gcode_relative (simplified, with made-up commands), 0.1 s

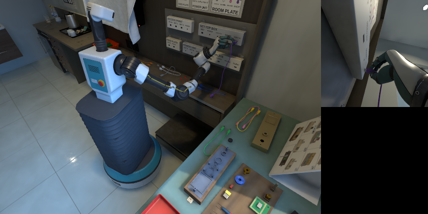R 483 -636 1171, 21 -97 7, -9 6 99, 4, tips 14 37 124, 24 55 126, 6 55 125, -10 43 56, -22 42 51. Base. Camera -636 -777 1643, 62 39 -68, 47 -88 -7

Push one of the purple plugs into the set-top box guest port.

G91 G1 X0.0 Y0.0 Z0.0 A0.0 B0.0 C0.0 S0.0
